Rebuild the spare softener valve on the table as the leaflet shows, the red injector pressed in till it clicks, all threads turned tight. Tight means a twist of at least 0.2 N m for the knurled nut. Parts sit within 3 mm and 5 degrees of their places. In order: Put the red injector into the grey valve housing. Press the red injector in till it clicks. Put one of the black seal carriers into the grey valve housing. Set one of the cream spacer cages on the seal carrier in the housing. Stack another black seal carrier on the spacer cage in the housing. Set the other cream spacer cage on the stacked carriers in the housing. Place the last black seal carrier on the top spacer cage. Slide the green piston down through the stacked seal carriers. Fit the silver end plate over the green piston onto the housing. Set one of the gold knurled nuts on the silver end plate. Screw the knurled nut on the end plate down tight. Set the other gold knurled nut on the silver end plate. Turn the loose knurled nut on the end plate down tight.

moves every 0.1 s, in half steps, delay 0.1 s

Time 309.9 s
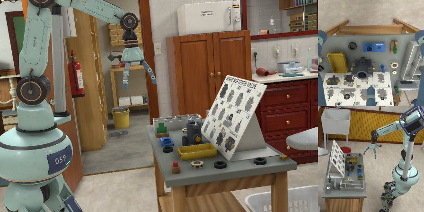C511 R467541595500600500541500591142t500418647i571541647m429541647e387446582

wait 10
B503501504
B510503514
B520506528
B531509542
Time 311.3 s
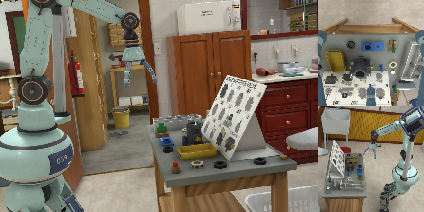C511 R469540598501600500538500592142t500418647i571541647m429541647e389446582

B539511553
B545514563
B548516569
B551517572
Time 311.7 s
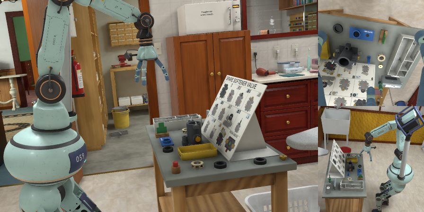C511 R484540612501600500522500598142t500418647i571541647m429541647e406446584

B551516572
B550516570
B545515564
B540513558
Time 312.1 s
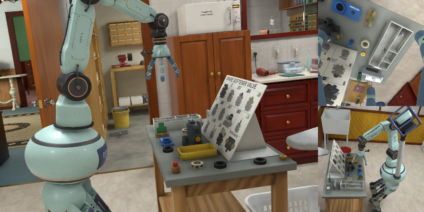C511 R498541635500600500500500600142t500418647i571541647m429541647e428446590

B533510547
B524507534
B514504520
hold
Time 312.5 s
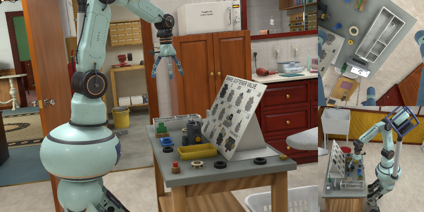C511 R504541650500600500487500599142t500418647i571541647m429541647e442446597

hold
hold
hold
hold
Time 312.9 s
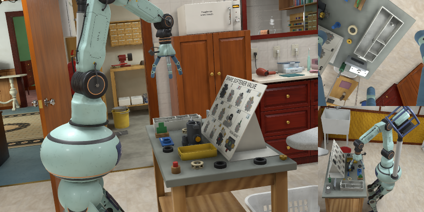C511 R503540651500600500487500599142t500418647i571541647m429541647e443446598

hold
hold
R498498481500504500500t500502500i498499500m502499500
R499498458500510500500t500512500i490494500m510494500
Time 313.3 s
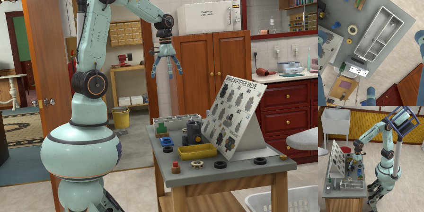C511 R504541650500600500487500599142t500418647i571541647m429541647e443446598

R497508430500518500500i490494500m510494500
R496522405500526500500t500510499i491495499m509495499
R496528395500530500500t500507499i491495499m509495499
R494532396500530500500t500506500i490495500m510495500
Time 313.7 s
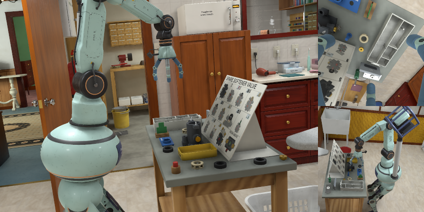C511 R503544633500600501503499600121t500431646i559534647m441534647e437444593

R494534396498532501500t500506500i489494500m511494500
R494536396497534500500t500506500i489494500m511494500
R496536398497534500500t500507500i490494500m510494500
R496538395497536500500t500508500i490494500m510494500
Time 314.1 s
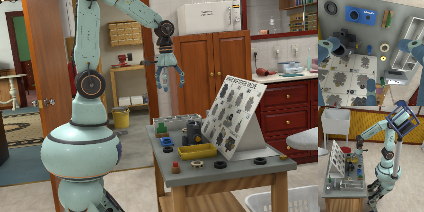C511 R503551611500600501527499596096t500439646i546527647m454527647e432444589

R497538397498536501500t500508500i490494500m510494500
R497538400498536501500t500509500i490494500m510494500
R494540399497536500500t500509500i490494500m510494500
R496540398497538500500t500511500i490494500m510494500
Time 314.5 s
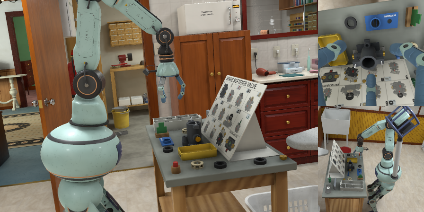C511 R502560588500600501552499585072t500449646i535520647m465520647e433444590

R496540398497538500500t500512500i490494500m510494500
R497542400497536500500t500512500i496497500m504497500
R496542398498536501500t500512500i496497500m504497500
R497542397498536501500t500512500i497498500m503498500
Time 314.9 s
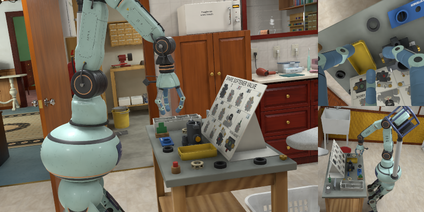C511 R501569566500600501574499567048t500464647i526515647m474515647e441445587

R497544397497536500500t500505499i490494497m510494497
R497544400497534500500t500503500i498499500m502499500
R496546398497534500500t500508497i490495496m510495496
R497546400498532501500t500516494i483491491m517491491
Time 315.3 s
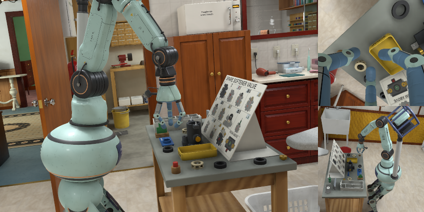C511 R501578544500600501589499545033t500472646i520511646m480511646e453449578

R498548401498530501500t500501500i499500500m501500500
R498550404497530500500t500495503i509505504m491505504
R497546420497524500500
R499540438499518498500
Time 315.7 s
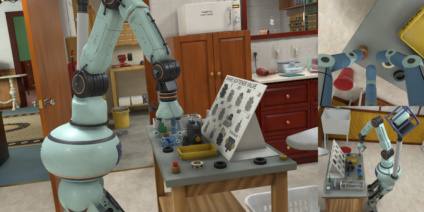C511 R500588523500600501597500524027t500476646i518510645m482510645e463457563

R499528463500512500500
R500516483498506501500
R501508494
hold
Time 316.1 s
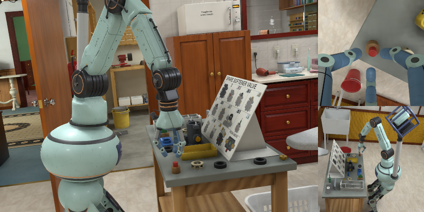C511 R500593516500600501599500516035t500474647i522513647m478513647e467462556

hold
hold
R502518499
R502536496499500498500
R502538496
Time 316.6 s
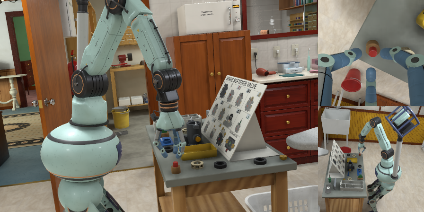C511 R500595516500600500599500517035t500474647i522513647m478513647e468463555

R499528498
R500514500
hold
R500500500
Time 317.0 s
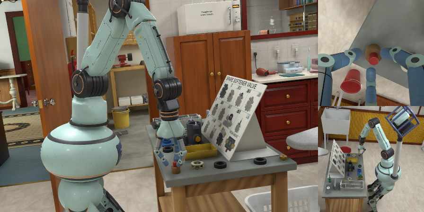C511 R500601515501600500599499517035t500474647i522513647m478513647e471466552

hold
Rt500511500i493496500m507496500
Rt500512501
Rt500513500
Rt500508500
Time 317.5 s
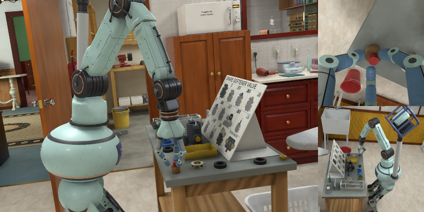C511 R500601515501600500599499517024t500482647i518511647m482510647e471466552

hold
hold
Rt500501499
Rt500502498
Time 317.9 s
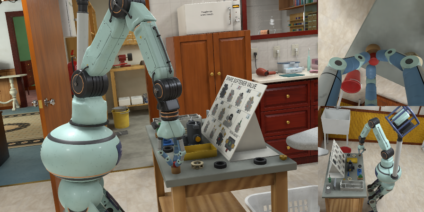C511 R500601515501600500599499517015t500490647i516509647m484509647e471466552

hold
Ri499499500
Ri498499500m501499500
Ri497498499m502499499
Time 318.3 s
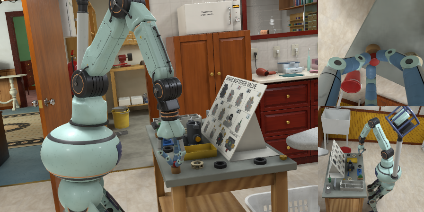C511 R500601515501600500599499517015t500491646i516509647m484509647e471466552

Rt500499501m503498499
Rt500499502
R500492500t500498502i497498498m504498499
R500484500
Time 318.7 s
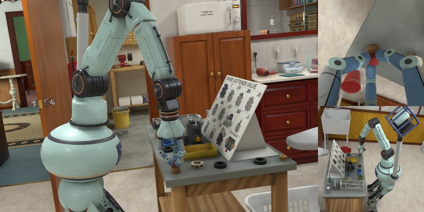C511 R500601515501600500599499517014t500490647i515508647m485508647e471466552

R500478500t500501500i497499498m504500499
R501472502t500501499i497501499
R502468509
R505466524
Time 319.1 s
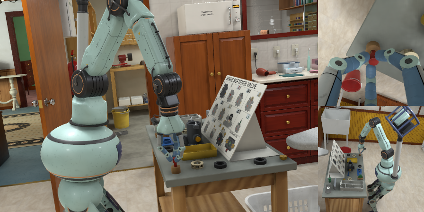C511 R500597515501600500599499517014t500489648i515508646m486508647e468463554

R511464552
R516462581500502500500
R520466596
R521470597501502502500
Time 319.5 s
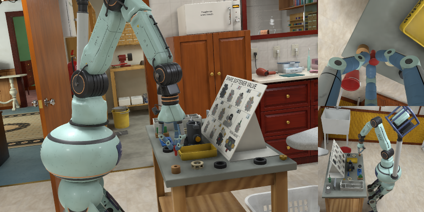C511 R502589526501600499599499516014t500489647i515508646m486508647e464457563

R519474598
R519474598
R521476597502502499500
R522478599
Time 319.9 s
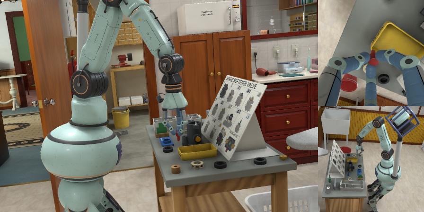C511 R506583548500600499599500515014t500489647i515508646m486508647e460452576

R520480600503502500500
R520482600
R519488598501502502500
R520492596
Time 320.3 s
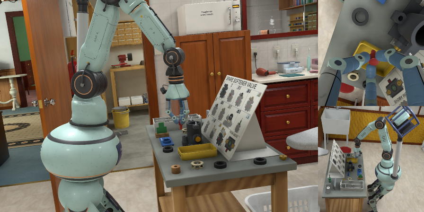C511 R510578570500600499599500514014t500489647i515508646m486508647e456450584

R517498575
R512504549
R507508525
R504510512
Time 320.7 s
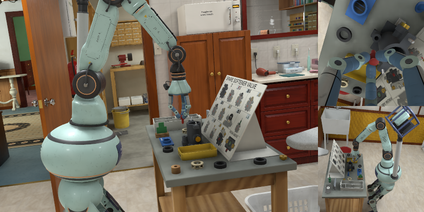C511 R513578586499600499599501513014t500489647i515508646m486508647e456450589

R502506503502500499500
hold
hold
R498516501
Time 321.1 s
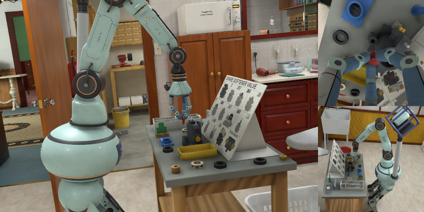C511 R514579588500600500599500513014t500489647i515508646m486508647e457450589

R497532502
R498536501
R500532500
R500528500
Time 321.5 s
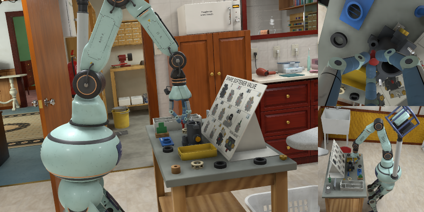C511 R513584588500600500599500513014t500489647i515508646m486508647e462452589

R498526501
R498516501
R500506500
hold
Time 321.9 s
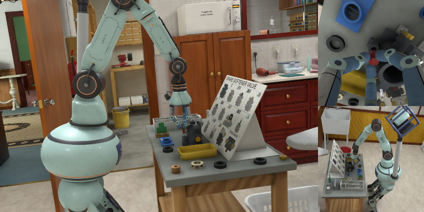C511 R513589588500600500599500513014t500489647i515508646m486508647e466455589

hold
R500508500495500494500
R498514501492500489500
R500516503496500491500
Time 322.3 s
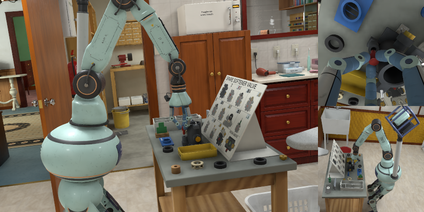C511 R513591588503600498599497513014t500489647i515508646m486508647e466455590

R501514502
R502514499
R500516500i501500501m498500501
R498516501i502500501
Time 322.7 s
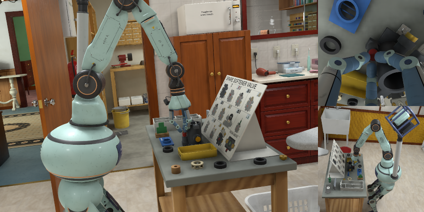C511 R514594588506600497599495513011t500490647i513509645m488508646e468456590

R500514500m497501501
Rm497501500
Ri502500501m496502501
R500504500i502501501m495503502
